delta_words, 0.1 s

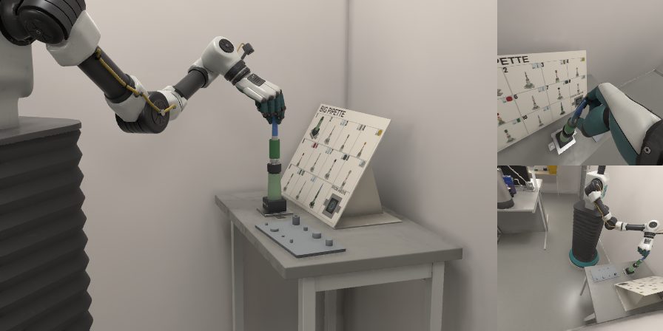R 64 216 1683, 23 94 26, 82 -4 -57, 0, tips 17 37 123, 17 59 124, 7 45 63, -10 42 56, -22 41 51. Base. Camera 468, 0 20 98, 100 1 0

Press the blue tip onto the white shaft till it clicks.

R left 2 down 18 near 1 tipnear 1 tipleft 1 open 1t503531484i506468483r500500500l501500500 B500500500
